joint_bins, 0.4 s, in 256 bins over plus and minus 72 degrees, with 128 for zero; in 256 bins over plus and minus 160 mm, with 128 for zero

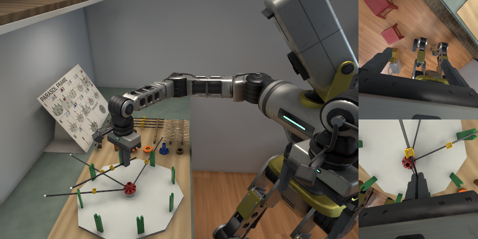R joints 79 46 -74 80 82 -93 6, 525 -274 142, 3 5 -100, 46 -89 -3, 2. L joints 119 58 -82 129 124 -104 77, 282 199 322, 0 0 -100, 0 -100 0, 110. Torso joints 367. Base. Camera 650 372 701, -38 -77 -52, -90 43 3

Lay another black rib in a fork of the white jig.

126 105 124 107 122 138 110 1 128 128 128 128 128 128 128 255 128 128 128 128
